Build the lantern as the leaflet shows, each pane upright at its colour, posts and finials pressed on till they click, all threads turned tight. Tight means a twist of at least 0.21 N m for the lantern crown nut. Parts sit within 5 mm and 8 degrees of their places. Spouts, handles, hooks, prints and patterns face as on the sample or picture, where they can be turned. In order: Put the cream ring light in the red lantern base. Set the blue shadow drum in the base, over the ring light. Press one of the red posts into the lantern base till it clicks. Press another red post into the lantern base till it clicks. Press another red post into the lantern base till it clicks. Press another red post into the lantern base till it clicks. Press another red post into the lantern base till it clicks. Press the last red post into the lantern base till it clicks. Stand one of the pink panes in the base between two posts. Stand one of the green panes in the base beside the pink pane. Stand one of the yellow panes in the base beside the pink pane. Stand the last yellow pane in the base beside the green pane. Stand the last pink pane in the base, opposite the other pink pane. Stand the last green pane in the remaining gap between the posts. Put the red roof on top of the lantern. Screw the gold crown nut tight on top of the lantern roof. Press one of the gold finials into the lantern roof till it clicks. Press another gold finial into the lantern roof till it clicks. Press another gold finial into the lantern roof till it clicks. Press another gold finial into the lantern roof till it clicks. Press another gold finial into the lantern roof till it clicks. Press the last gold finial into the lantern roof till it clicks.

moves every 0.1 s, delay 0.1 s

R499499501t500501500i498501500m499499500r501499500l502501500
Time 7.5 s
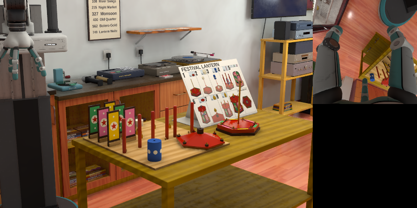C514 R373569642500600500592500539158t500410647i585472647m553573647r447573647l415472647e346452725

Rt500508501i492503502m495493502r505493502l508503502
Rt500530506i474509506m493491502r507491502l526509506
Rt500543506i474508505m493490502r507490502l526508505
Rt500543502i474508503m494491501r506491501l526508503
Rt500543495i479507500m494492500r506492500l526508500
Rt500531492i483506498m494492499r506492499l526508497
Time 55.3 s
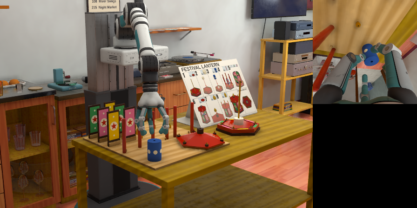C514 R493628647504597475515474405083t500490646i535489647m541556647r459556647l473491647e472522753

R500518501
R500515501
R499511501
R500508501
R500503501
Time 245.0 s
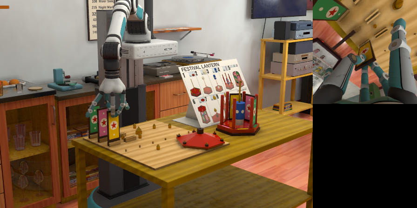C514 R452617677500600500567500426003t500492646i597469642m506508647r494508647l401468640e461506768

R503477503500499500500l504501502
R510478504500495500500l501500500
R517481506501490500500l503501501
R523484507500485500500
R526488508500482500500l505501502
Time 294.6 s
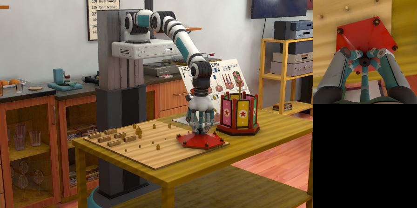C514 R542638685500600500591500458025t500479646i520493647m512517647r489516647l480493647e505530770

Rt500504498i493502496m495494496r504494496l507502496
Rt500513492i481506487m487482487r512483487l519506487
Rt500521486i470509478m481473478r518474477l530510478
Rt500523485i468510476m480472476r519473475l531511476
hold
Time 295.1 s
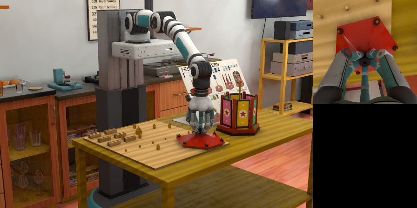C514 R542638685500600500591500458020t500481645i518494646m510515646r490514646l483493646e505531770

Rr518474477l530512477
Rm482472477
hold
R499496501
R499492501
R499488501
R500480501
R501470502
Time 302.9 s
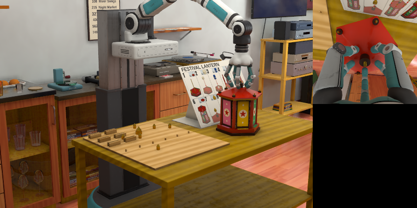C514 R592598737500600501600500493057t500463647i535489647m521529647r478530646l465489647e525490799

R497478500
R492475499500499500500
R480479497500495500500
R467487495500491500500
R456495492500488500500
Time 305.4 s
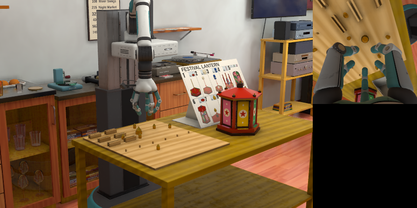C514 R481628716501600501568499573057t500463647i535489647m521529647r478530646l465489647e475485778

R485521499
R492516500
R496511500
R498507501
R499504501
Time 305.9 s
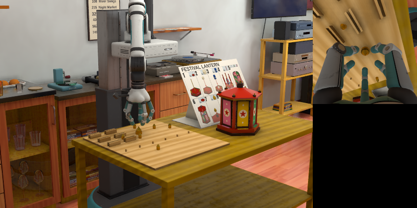C514 R476637715500600500568500573057t500463647i535489647m521529647r478530646l465489647e473491775

hold
hold
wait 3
R502499502
hold
hold
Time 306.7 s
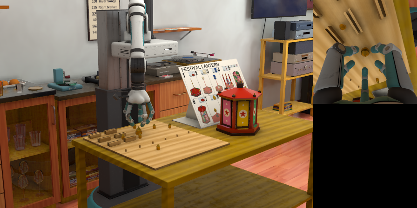C514 R476637716500600500568500573057t500463647i535489647m521529647r478530646l465489647e473491774

hold
R499507501t500503500i497501500m498497500r502498500l503501500
R499515501t500505500i495501500m497496500r503496500l505502500
R499519501t500505500m497496500
R500519501t500505500i495501500m497496500r503496500l505501500
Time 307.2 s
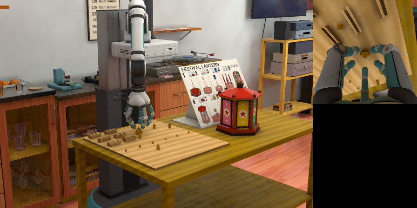C514 R476642716500600500568500573051t500467647i532490647m519527647r480528647l468490647e473495772

R500515501t500505500i495502500m497496500r503496500l505501500
R500509501t500505500i495502500m497496500r503496500l505501500
Rt500505500i495502500m497496500r503496500l505502500
Rt500505500i495502500m497496500r503496500l505502500
Rt500505500i495502500m497496500r503496500l505502500
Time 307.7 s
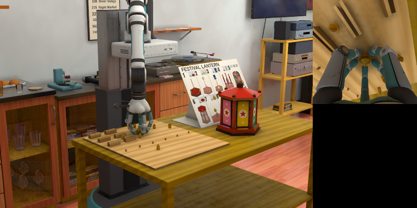C514 R476648716500600500568500573037t500474647i526492647m515521647r484522647l475492647e474499770

Rt500505500i495502500m497496500r503496500l505502500
Rt500505500i495501500m497496500r503496500l505502500
Rt500505500i495501500m497495500r503496500l505502500
Rt500501500i499500500m499499500r503495500l505502500
Rt500503498i495502497m497496497r503496497l505501497
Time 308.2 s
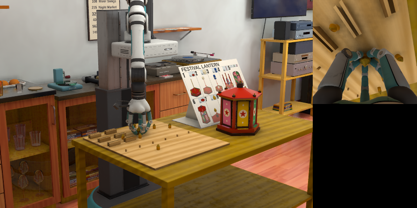C514 R476648716500600500568500573026t500480647i520493648m512517648r487518648l480494648e474499770

Rt500506496i490503494m494492494r505493494l509503494
Rt500508496i488504494m492490494r506492494l510503494
hold
R500497501m493491495
R500493501l510503495
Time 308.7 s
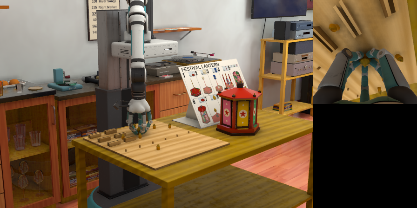C514 R476648716500600500568500573024t500481646i519494647m512516647r487517646l481494646e474499770

R500488501m493490494r507492495
R503480502
R509471502500498500500t500508496i489504494l511503494
R520465504500493500500
R530462507500488500500i488504494r508491495l512503494
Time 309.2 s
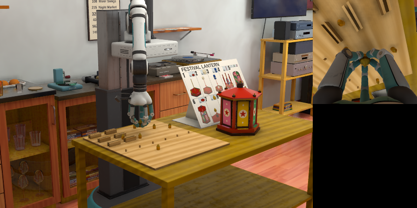C514 R481635716500600500564500577024t500481646i519494646m512516647r487517646l481494646e476490776

R538463509500485500500m493489493
R543466509500485500500
R545469509501485500500
R546471509501484500500
R546473509500484500500
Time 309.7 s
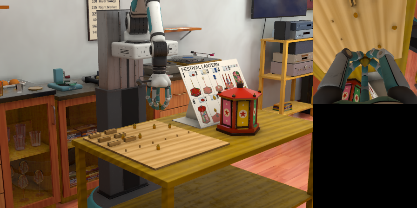C514 R504617721500600500539500592024t500481646i519493646m512516646r488517646l481494646e487478786

R547474510500485499500
R547475510500485499500
R548476509500485500500
R549477509501485500500
R549477509501485499500i489505494m492490494l512502494
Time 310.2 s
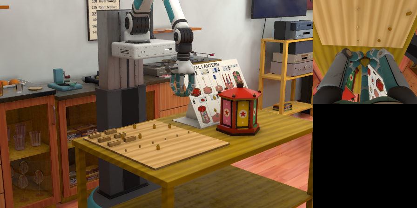C514 R531604726499600500511500599024t500481646i519493646m512516646r488517646l481494646e498474794

R549479510500485499500
R549480510500485499500
R549481510500485500500
R549481509500485500500
R550482509500485499500
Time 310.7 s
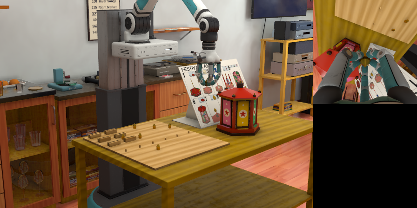C514 R559594731499600500482500598024t500481646i519494646m512516647r488517646l481494646e508475799

R550484510500485499500
R547487510500486500500
R544489508500488499500
R536493507500492499500
R527497506500495499500
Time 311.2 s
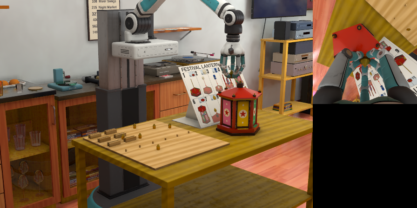C514 R585587736500600500459500591024t500481646i519494646m512516647r488517646l481494646e519481801

R518500504
R512502502
R506503501
R502502501m493489494r509492494
R499500500
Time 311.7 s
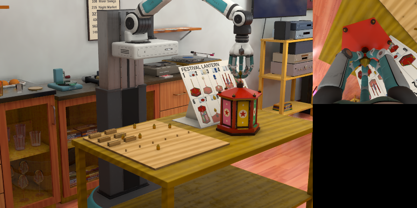C514 R592589737500600500458500591024t500481646i519494646m512516647r488517646l481494646e523485801

hold
R498499500
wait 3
R497499500
R497499499
hold
R498499500
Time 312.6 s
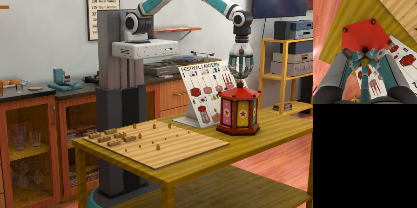C514 R591589737500600500458500591024t500481646i519494647m512516647r488517646l481494646e523485801

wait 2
R498500500
R498502500
R498504500
R498504500
R499505500
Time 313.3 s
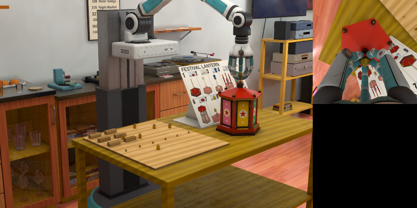C514 R591591737500600500458500591024t500481646i519494647m512516647r488517646l481494646e523486801

R499505501
R498503501
R498501500
R498500500
hold
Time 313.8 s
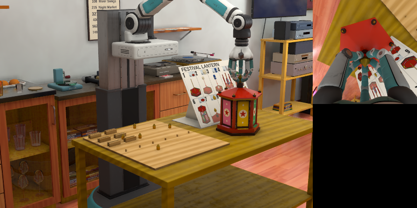C514 R591593737500600500458500591024t500481646i519494646m512516647r488517646l481494646e523487800

Ri488506494l511502495
hold
R498499500500502500500
R498499500500510500500i489506494m493490494r508493495l510501495
R498499501500521500500
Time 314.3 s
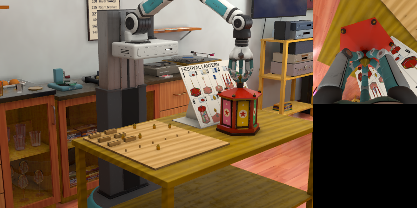C514 R591593737500600500461500592024t500481646i519494647m512516647r488517646l481494646e524487800

R498499501500535500500
R498499500500547500500t500507496i490505494m493491494r507494495
R498499500501551500500t500507497
R498499501500552499500i491505495l509501496
R498499500500552500500
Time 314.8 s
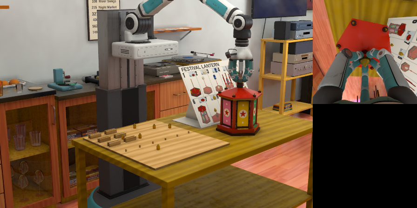C514 R591593737500600500536500593024t500481646i519494646m512516646r488517646l481494646e523487800

R498499500500552500500r507494496
R499499500500552500500
R499499500500552499500
R499499500500552499500
R499499500500552500500
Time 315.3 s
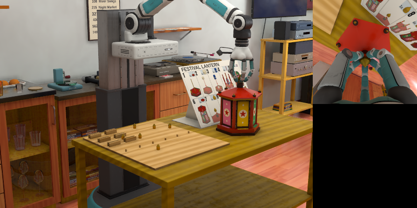C514 R591593737500600500598500520024t500481646i519494646m512516646r488517646l481494646e524487800

R499499500500552500500
R499499500500552499500
R499499500500552499500
R499499500500552499500
R499499500500552500500
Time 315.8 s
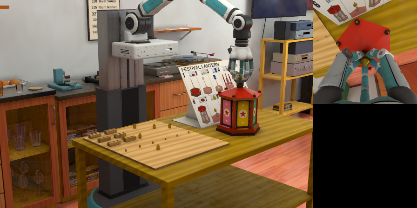C514 R591593737500600500571500429024t500481646i519494646m512516646r488517646l481494646e524487800

R498499499500552500500
R498499499500551499500
R498499499500551499500
R498499499500552500500
R498499500500552500500
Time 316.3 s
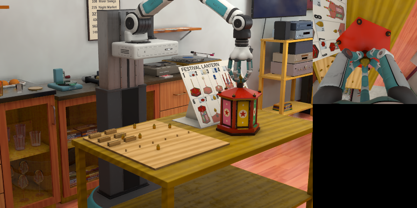C514 R591593737500600500480500402024t500481646i519494646m512516646r488517646l481494646e524487800

R498499500500552500500
R498499500500552500500
R498499500500552500500
R498499500499552500500
R498499500499552500500
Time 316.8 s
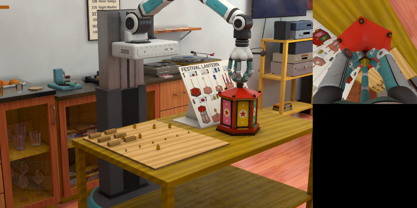C514 R592593737500600500407500463024t500481646i519494646m512516646r488517646l481494646e524487800

R497499500500546500500
R497499500500539500500
R498499500500529500500
R498499500500519500500t500507496m493492495r506493496l510500495
R497499500500510500500
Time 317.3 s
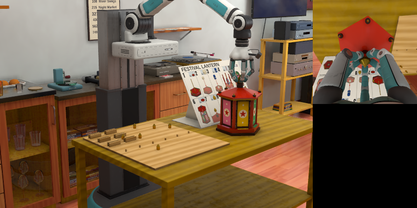C514 R592593737500600500406500534024t500481646i519494646m512516646r488517646l481494646e524487800

hold
hold
hold
Rt500506497i492504496m495493496r506495497l508501497
Rt500503499i497502499m498497499r502498499l503500499
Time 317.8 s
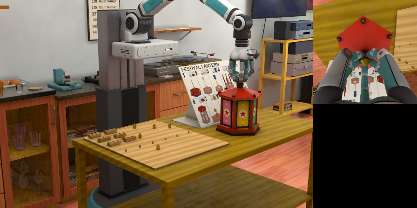C514 R591593737500600500408500540024t500481646i519494646m511516646r487517646l481493646e524487800

R498498500t500499500i501500500m500501500r500501500l499500500
hold
Rm501501500r500501500
Rt500499500i501500500r500501500l500500499
Rt500498500i502499500m502502500r499502500l498499500
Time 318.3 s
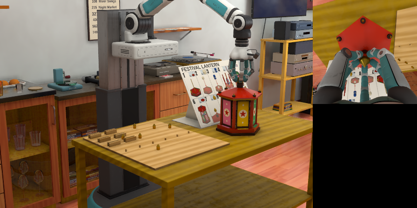C514 R591593737500600500408500540027t500479647i521493647m512517647r486518647l479493647e524487800

Rt500497500i503499500r498502500l497499500
hold
Rm501502500r500501500
Rt500499500
Rm501501500
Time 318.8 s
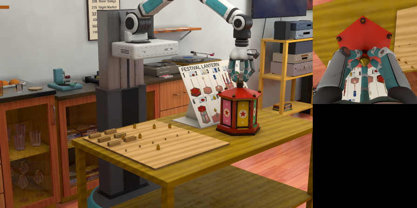C514 R591593737500600500408500539034t500475647i524492647m514520647r485520647l476492647e524487800

R499498501t500499500
R498498501500492500500
R498498500500481500500
R498499500500467500500
R499499500500455500500
R499499500500449500500
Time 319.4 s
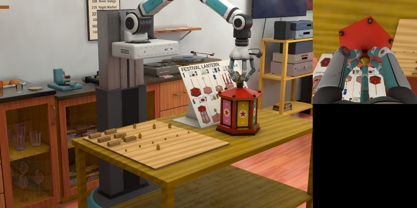C514 R591593737500600500400500503034t500475647i524492647m515520647r485520647l476492647e524487800

R498499500500448500500
R498499500500448500500
R498499500500448500500
R499499500500448500500
R499499500501448500500
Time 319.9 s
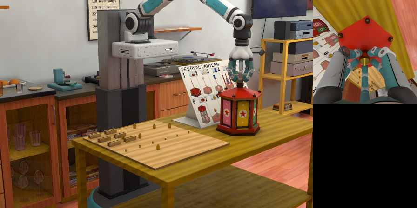C514 R591593737500600500443499418034t500475647i524492647m515520647r485520647l476492647e524487800

R498499501501448500500
R498499500500448500500
R498498500500448499500
R499499500500448500500
R498499500500448500500
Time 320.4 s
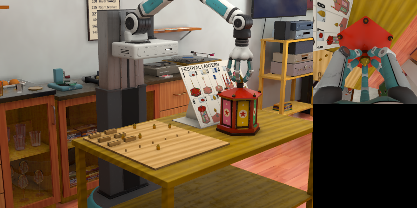C514 R591593737500600500538500408034t500475647i524492647m515520647r485520647l476492647e524487800

R499499501500448500500
R499499500500448500500
R498499500500448500500
R498499500500448500500
R498498500500448500500
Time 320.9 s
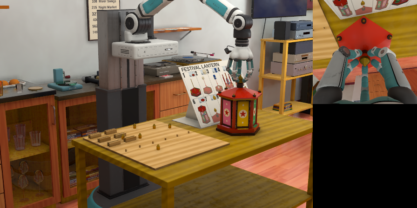C514 R591593737500600500598500482034t500475647i524492647m515520647r485520647l476492647e524487800

R499499500500448500500
R499499500500448500500
R498499500500448500500
R498499500500448499500
R498499500500448499500
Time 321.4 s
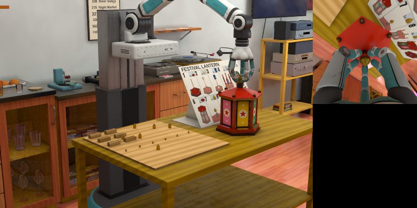C514 R591593737500600500569500573034t500475647i524492647m515520647r485520647l476492647e524487800

R498499501499448500500
R499499501499448500500
R499499500500452500500
R498499500500459500500
R498499500500469500500
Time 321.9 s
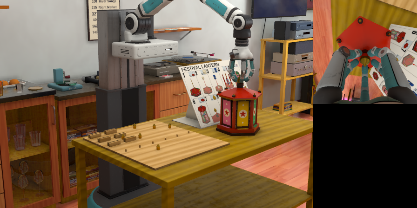C514 R591593737500600500481500598034t500475647i524492647m515520647r485520647l476492647e524487800

R498498500500479500500
R498499500500489500500
R499499500500496500500
hold
hold
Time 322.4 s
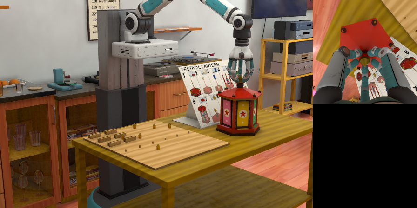C514 R591593737500600500455500589034t500475647i524492647m515520647r485520647l476492647e524487800

Ri499500500
R498500500t500504500i496501500m498497500r502497500l504502500
R498501500t500505500i495502500m497496500r503496500l505502500
R498501501t500505500i495502500m497496500r503496500l505502500
R498500501500502500500t500505500i495502500m497495500l505502500
R498500500500511500500t500501500i499500500m497495500r500500499l501500500
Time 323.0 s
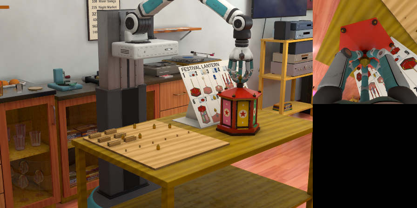C514 R591593737500600500456500590026t500479647i520493648m512517647r487518647l480494647e524487800

R498500500500522500500t500503499i495502498m498497498r503496498l504501498
R499500500500535500500t500506496i491504495m495494495r506491495l509502495
R499500500500546499500t500508496i489505494m493492494r507489495l512503494
R499499500500551499500r506490495
R498499500500552500500
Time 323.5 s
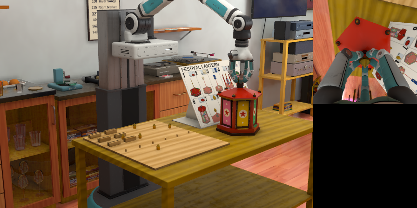C514 R591594737500600500525500597024t500480646i519493647m512516647r488517647l481494647e524487800

R499499500500552500500i490505494l511502495
R499499500500553500500t500506497
R499499500500553500500
R499499500500552500500
R498499500500552499500
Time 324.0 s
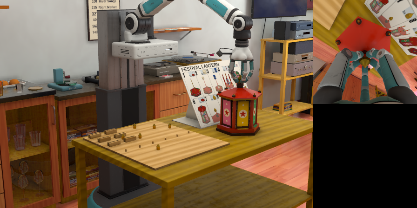C514 R591594737500600500595500532024t500480646i519493647m512516647r488517647l481494647e524488800

R498499500500552499500
R498499500500552500500i490506495m493493495l511501495
R498499500500552500500
R498499500500552500500
R498499500500552500500
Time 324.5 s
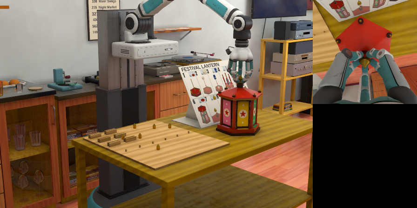C514 R591594737500600500578500438024t500480646i519493647m512516647r488517647l481494647e524487800

R498499500500552499500
R498499500500552499500
R498499500501553500500
R498499500501553500500
R498499500500552500500
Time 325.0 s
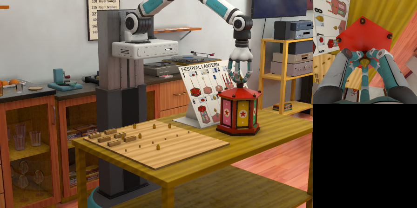C514 R592594737500600500490500401024t500480646i519493647m512516647r488517647l481494647e524488800

R498499500500552500500
R498499500500552500500
R498499500500552499500
R498499500499552499500
R498499500500552500500
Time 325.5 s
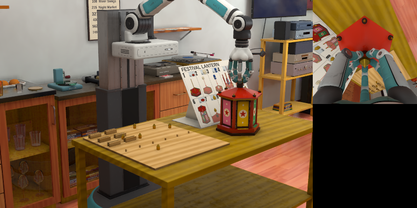C514 R591594737500600500411500454024t500480647i519493647m512516646r488517647l481494647e524487800

R498499500500552500500i490507494r505491495
R498499500500547500500
R498499501500539500500
R498499501500529500500
R498499501500519500500
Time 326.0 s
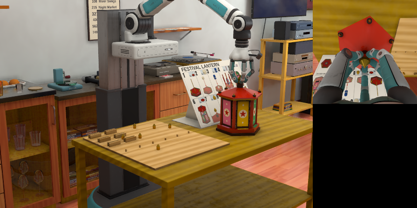C514 R591594737500600500405500532024t500480647i519494647m511516646r487517647l481493647e524487800

R498499501500510500500
hold
hold
hold
R498498500t500506497i492505495m494494496r505493496l509502495
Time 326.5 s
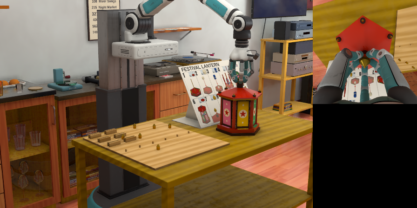C514 R591594737500600500408500540024t500480647i519494647m511516646r487516647l481493647e524487800

Rt500502498i497502498m498498498r502497498l504501498
R498497501t500499500i501500500m501500500r499500500l501500500
R499497501500498500500m501500500l499500500
R499497500500489500500m500501500r500501500
R499498500500478500500t500499500i500500499m500501500r500501500l499500500
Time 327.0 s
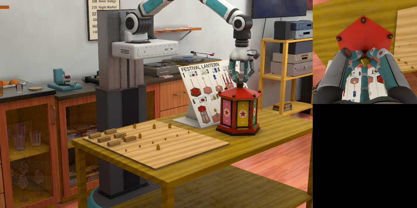C514 R591594737500600500406500533027t500478647i521493647m512517647r486517647l480493647e524487800

R498499500500464499500t500498500i502499500m501502500r499502500l498499500
R498499500500453499500t500496500i503499500m503503500r498503500l497499500
R498499500500449500500t500497500i503499500m503503499r498502500
R499499500500448500500m502502500r499501500l498499500
R499499500500448500500l499500500
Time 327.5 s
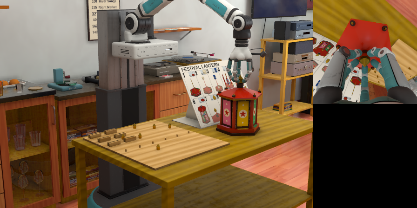C514 R591594737500600500413500451035t500474647i523492647m515521646r485520647l477492647e524487800

R498499500500448500500i501500500
R498499500500448500500
R498499500500448500500
R499499500500448500500
R499499500500448500500
